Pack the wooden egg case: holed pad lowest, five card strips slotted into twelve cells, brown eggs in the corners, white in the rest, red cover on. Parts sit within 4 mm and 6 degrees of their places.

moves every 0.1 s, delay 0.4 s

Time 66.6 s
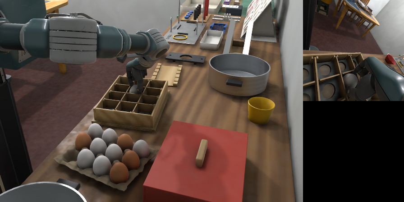C530 R484627489501600500449500586020t515523624i515571625m506545563r490543556l478542551e456553406

R498502500500501500500t501506499i501495499
Rt500499500i500501500
R499502500500499500500t500499500i500501500
R499501501t500498500i500501500
R499497501
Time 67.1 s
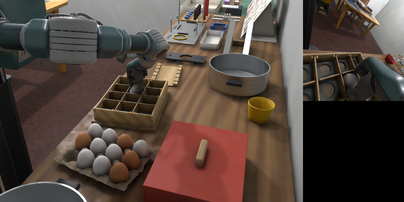C530 R485627489501600500449500586020t515523624i515571625m506545563r490543556l478542551e456553405

R499487501
R499477498
R500475483t501498500m500499503r500499502l500499502
R502478466499499500500m500499506r500497503l500499504
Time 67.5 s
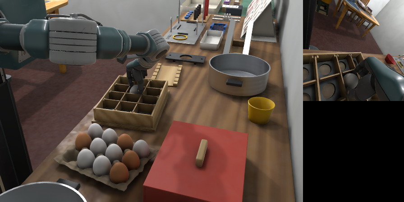C530 R484627489501600500449500586024t514521624i515574625m506545563r490543556l478542551e456553405

R504486453500498500500r500499505l500499503
R505495448500497501500m500500506r500499503l501499505
R505499445i500501500m500500505r500500502
R505500446499498500500m500499505r500500502l501499504
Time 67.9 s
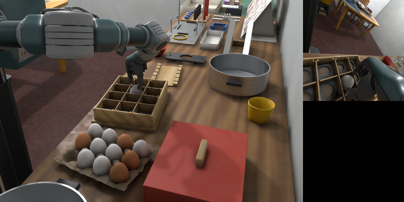C530 R485618484501600500449500586024t515520624i515574625m506545564r490542557l478541552e453547399

R505500446499497500500r500500502l500500502
R505500446r500500502
R505500446499498500500r500500502l500500501e484501483
R504500446499497500500r500500502e486500486
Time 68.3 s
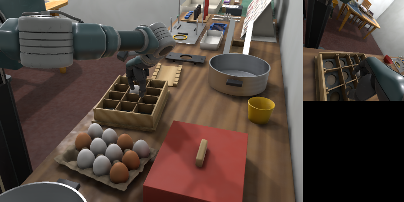C530 R487616457501600501446500584025t515519624i515575625m506544573r490541562l479539558e444548386

R504500446r500500502
R505503448499498501500
R504508457499498501500r500499501
R503512469499498500500
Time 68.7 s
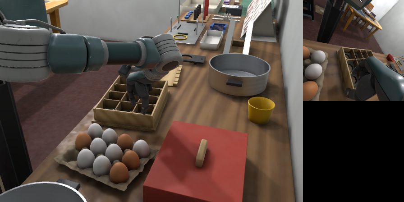C530 R489616433501600500442500582025t515519624i515575625m506543574r490541564l478539560e437549378

R501508485
hold
R499500501
hold
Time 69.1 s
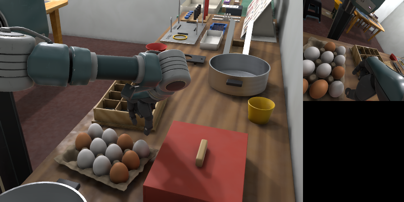C530 R491619413500600500440500580025t515519624i515575625m506543574r490540566l478539560e433552375

R500501501
R500510501501501500500
R499519500502501500500
R499519500
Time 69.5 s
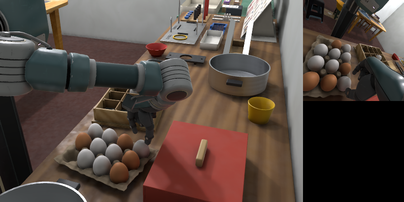C530 R491620412500600500440500580025t515519624i515575625m506543574r490540566l478539560e433552375

R499514501
hold
R499501501
hold
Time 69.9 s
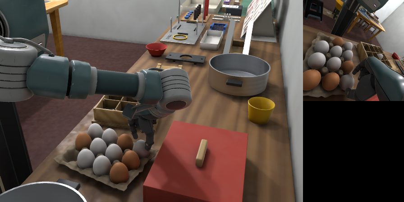C530 R491626411500600502441498580025t515519624i515575625m506543574r490540566l478539560e434556375

hold
R499500501t500505500i500496500
R499500501500501500500
Ri500499500
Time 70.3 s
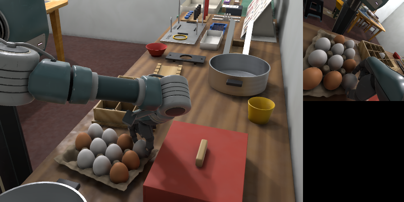C530 R491628412500600502441499580025t515519624i515575625m506543574r490540566l478539560e434557375

R499499501500499500500t500499500
Rt500507499i501492499m500501499r500500499l501500499
Rt501516496i502483496m500500497r500500497l501500497
R500499501t502523494i503477494
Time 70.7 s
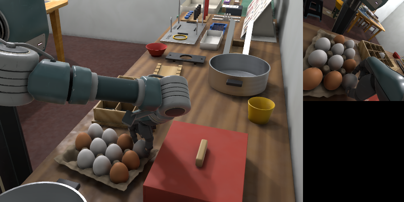C530 R491628411500600502441499581021t515522624i515574625m506543574r490540566l478539560e434557375

R500496501m500500497r500500497l501500497
R499488501t501515497i502485497m500500497r500500497l501500498
R499477502t500509498i501491499m500500497l500500498
R498464506m500500497r500500497l500500498
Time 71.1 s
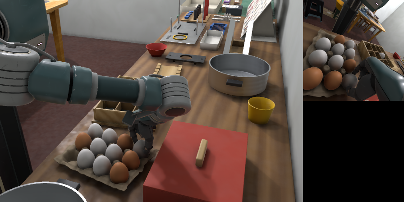C530 R491628411500600502440498580018t515524624i515572625m506543572r490540563l479539557e434557375

R497457513500501500500i501489498m500500497l500500498e498477501
R495466529t501512497i502486497m500500497r500501497l500501498e501480504
R493480544499501500500t501515496i502484496m500500497l500501498
R492491552499502501500t501517496i502483496l500501498
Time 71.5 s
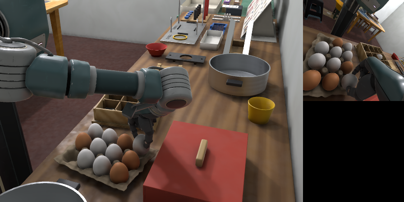C530 R491616413500600502441498580019t515524624i515572625m506543567r490540560l479539554e433553374

R492496553t502520495i502481495m500501498r500501499
R491499553500502500500t502522494i503479494l500501499
R490499553499502500500m500501499r499501499
R491499553t502523493i503477493r499501499
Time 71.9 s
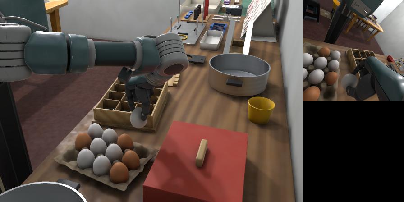C530 R489608428500600501442499582018t515524624i515571625m506543564r490540558l479540552e434546377

R491500554500502500500r499501499
R491503553
R492506550500502500500
R493513539
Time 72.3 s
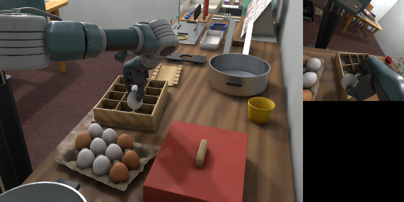C530 R485608451499600499444500583018t515525624i516571625m506545563r490541556l478541551e441544384

R495518526500501500500
R497513513
hold
hold
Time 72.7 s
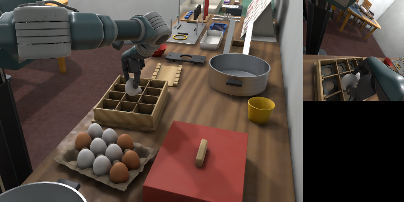C530 R482611472499600498446501584018t515525624i515571625m506545563r490542556l478542551e448544393

hold
R499511501501500498500
R498523501502500497500
R498525500501500498500
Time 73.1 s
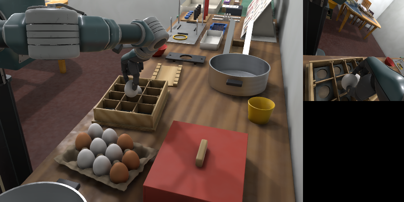C530 R481615475499600499447501585018t515525624i515571625m506545563r490542556l478542551e450546395

R499521500e502508501
R499513501
R499506502
R499504501
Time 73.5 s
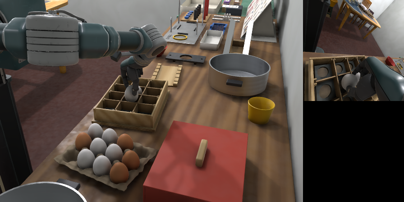C530 R481622475502600500447500585018t515525624i515571625m506545563r490542556l478542551e450550394

R499504501
hold
R500503501
hold
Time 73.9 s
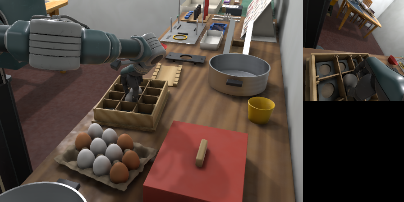C530 R481626475502600500447501585018t515525624i515571625m506545563r490542556l478542551e450551394

hold
Rt501512498i501488498
R499503501500501500500t499500500i500499500
Rt500499500i500501500
R500503501499500500500t500499500i500502500
R500502501499499500500t500499500i500502500
R499498501t500499500
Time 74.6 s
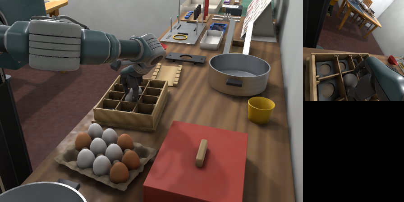C530 R481626475502600501447501585019t515524624i515572625m506545563r490542556l478542551e450551394

R498489501t500499500i500501500
R499480499
R499476488t500498500i500499500m500499504r500499502l500499502
R499477474500499500500m500500506r500498506l500499503
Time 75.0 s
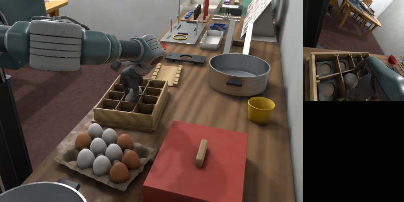C530 R481627475502600500447501585023t515522624i515575625m506545563r490542556l478542551e450551395

R499485461500498500500i500499500m500500506l501497504
R499493454500498501500m500500506l501499505
R498498451500498501500m500499505r500500502
R499500451499498501500r500500502l500501503
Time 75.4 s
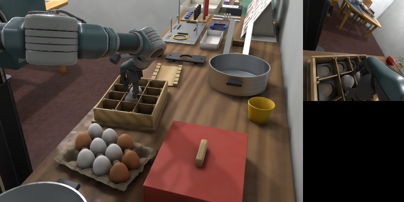C530 R481619471502600500447501584024t515521624i515575625m506544565r490541557l478541552e446546390

R499500452499498501500m500500502l500500502
R499500452499498501500r500500502
R499501452r500500502
R499503453499498501500l501500501e485502488
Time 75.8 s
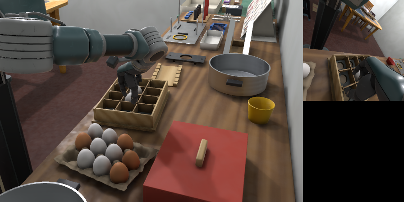C530 R481616450502600501444500583024t515520624i515574625m506543572r490540563l478539557e437547379

R499507462e488503491
R499510473499499500500e493506494
R499508486499499500500e498503498
Re500501500
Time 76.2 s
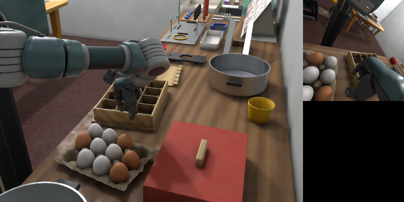C530 R480616428500600501442500582024t515520624i515574625m507544574r490540565l478539559e428549372

hold
hold
R500510502499498500500
R500520502499496500500
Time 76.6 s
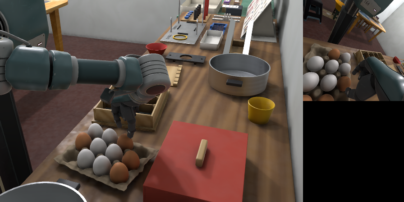C530 R480619418500600500440500580024t515520624i515574625m507544574r490540566l479539560e426550370

R500520502
R499514502
R499507501
hold
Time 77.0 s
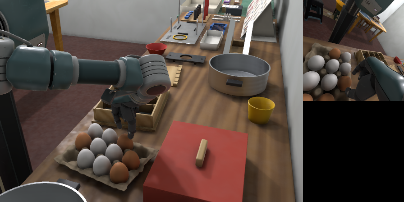C530 R480624418500600499438500579024t515520624i515574625m507544574r490540566l479539560e428552371

hold
Rt500503500
R499500501500501500500t499505500
hold
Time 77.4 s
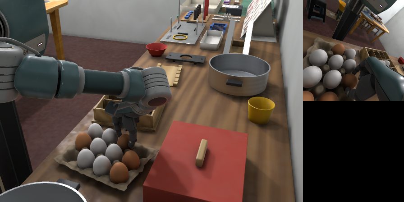C530 R480628418500600499438501578024t515520624i515574625m507544574r490540566l479539560e429554371

R499500501500499500500t499500500
Rt501507499i501491499m500500499r500500499l500500499
Rt502516496i502483496m500500497r500500497l500500497
Rt502513497i502487497
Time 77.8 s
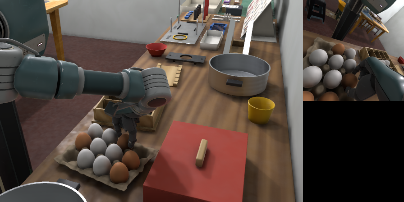C530 R480628418500600499438500579022t515523625i515575625m507544574r490540566l479539560e428554371

R499496501t501514497i501487498m500500497r500500497l501500497
R499487501i502487498m500500497r500500497l501501498
R500477502t501514497m500500497l501501498
R501465506i502486497m500500497r500500497l500500498
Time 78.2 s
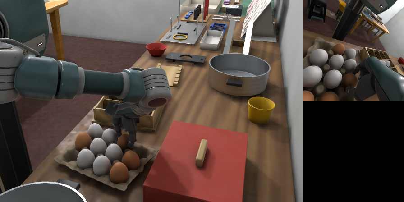C530 R480628418500600499437500578019t515524624i515572625m507544571r490540563l479539557e429554371

R502458513500501500500t501517496i501484496m500500497r500501497l500500498
R507466528500502500500t502519495i502481495m500500497l500500498
R512480542500502500500t502521494i502479494m500500497r500501498l500501498e521487519
R516491551500502500500t502523493i503478494r500501498l500501498e527493524
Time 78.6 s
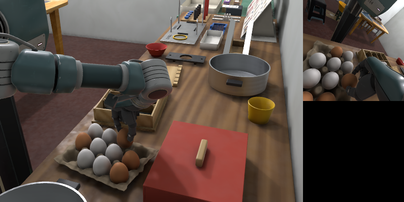C530 R481618419500600499437500578019t515524624i516572625m507544568r490540560l479540555e427550371

R516497552500503500500t502524493i503477494m500501498e527499525
R514502551500503500500r500501499l500501499e526503526
R513506549500503499500e525504527
R510513539e520506523
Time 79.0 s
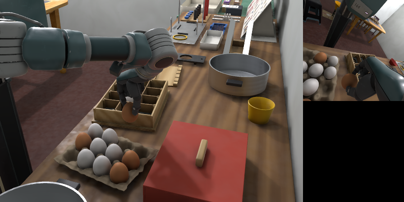C530 R486608435500600499440501580018t515524624i514572625m507544564r490541557l478541552e435544378

R507517526501502499500r500502499
R503513512
hold
R499500501500500500500
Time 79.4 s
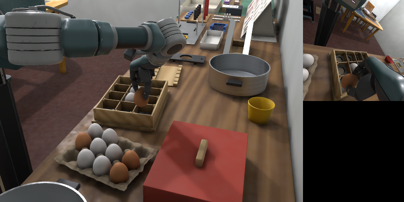C530 R492611455500600499443501582019t515524624i515572625m507545563r490542556l478542551e446545389

hold
R500501501
R499510500502500498500
R497521499503499497500
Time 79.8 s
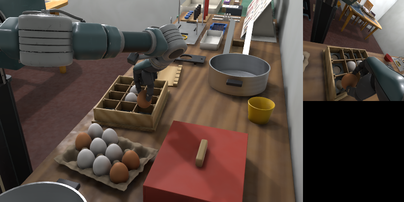C530 R493615458500600500444500583019t515524624i515572625m507545563r490543556l478542551e447547391

R497524499
R499521501
R500513502
R499506501
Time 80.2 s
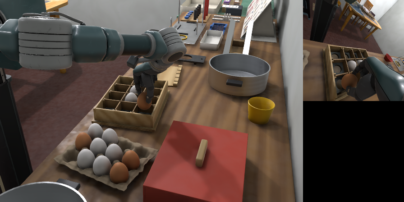C530 R492619457502600502443500582019t515524624i515572625m507545563r490543556l478542551e447550390

R499504501
R499504501
hold
hold
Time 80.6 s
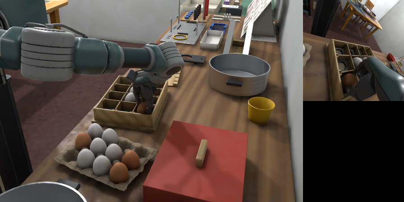C530 R492626457503600502443499582019t515524624i515572625m507545563r490543556l478542551e447554390

R500502501500501500500t501512497i502488497
Rt500499500i500499500
Ri500501500
Rt500498500i500501500
R499501501t500498500i500501500
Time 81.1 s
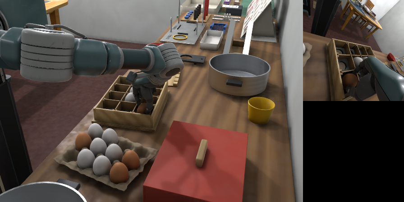C530 R492626457503600503444499583019t516524624i515572625m507545563r490543556l478542551e447554390

R499498501t500498500i500502500
R499487501500499500500t500498500
R497477499
R488475487t500498500i500499500m500499505r500499502l500500502
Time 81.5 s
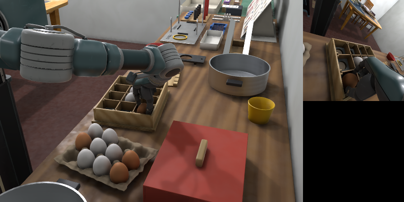C530 R492627457503600503444499583023t516521624i515575626m507545563r490543556l478542551e447554390

R479478473499499501500m500500506r500498506l501498505
R472487462m500500507r500498504l500499503
R469495457498499501500m500500506r500498506l501498505
R468500456498498501500m500499505r500499505
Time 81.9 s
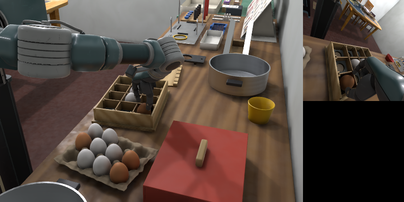C530 R490619455503600503443499582025t515520624i515576626m507544564r490543556l478542551e445550387

R469502459499498502500l501499504e467498475
R475507466499499502500
R481510474498499501500r500500501
R489508487
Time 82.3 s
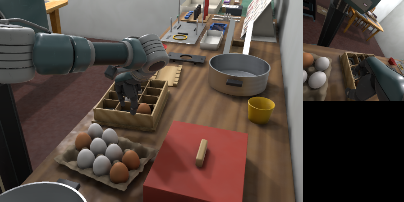C530 R477616436502600501442500581025t515519624i515575626m507544572r490540563l479539557e430548373

hold
R500500501
hold
R499502501m500500501
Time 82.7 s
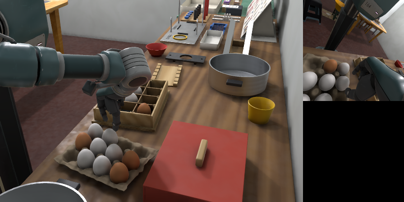C530 R469619424500600500440500580025t515519624i515575626m507543574r490540565l479539559e420548367

R500511502500498500500
R500520502499496500500
R500520502
R499514502
